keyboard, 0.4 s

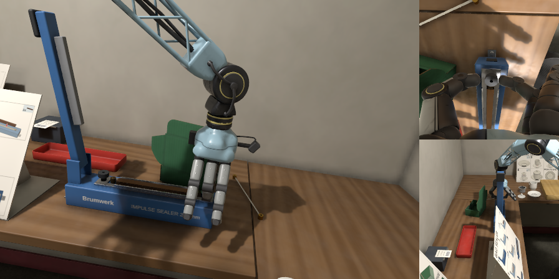R 42 353 589, -1 100 3, -13 3 -99, 35, tips 0 -29 157, 30 124 157, 0 29 160, -30 125 157. Camera 437, 4 34 94, 99 -12 0

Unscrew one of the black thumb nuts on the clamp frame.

> s2 e29 x1 middle 0 1 0
